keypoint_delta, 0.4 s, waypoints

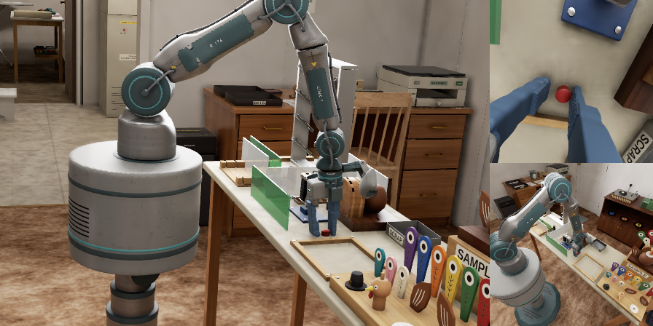R 273 645 1712, 10 99 3, 95 -10 30, 33. Base. Camera 658, 2 26 96, 100 -7 0

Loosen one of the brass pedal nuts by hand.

R501451510498500499498501499 B500500500
